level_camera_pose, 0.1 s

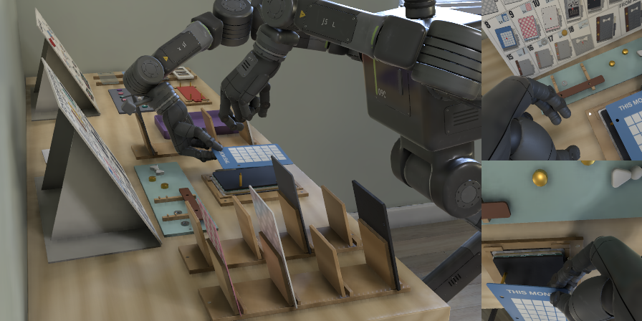R -53 466 1397, 90 23 -37, -13 95 27, 0, tips 15 41 123, 24 50 125, 6 52 124, -10 42 56, -22 42 51. L 15 346 1232, 18 89 41, 91 -31 29, 34, tips 15 -22 124, 24 -71 125, 6 -71 125, -10 -40 66, -21 -39 60. Base. Camera 531, 0 33 94, 100 0 0
R487617599590523463487595527000t500500500i500500500m500500500r500500500l500500500 L504587558518589541591469529034t500500500i500500500m500500500r500500500l500500500 B500500500

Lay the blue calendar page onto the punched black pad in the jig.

R487617598590524464488594532001t505535480i493480489m498483490 Lt500501500
